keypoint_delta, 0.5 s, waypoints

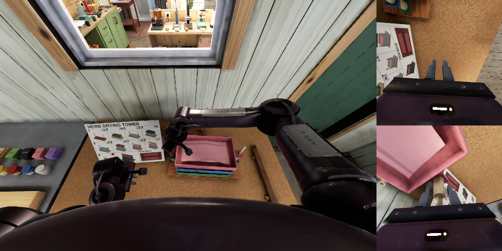R -95 619 299, -26 95 18, -58 0 -82, 40. L -249 611 130, 0 100 6, -1 6 -100, 16. Base. Head 0 54. Camera 843, 0 82 58, 100 0 0

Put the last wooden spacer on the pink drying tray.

R505418509500498502498498503 L500500500 B500500500
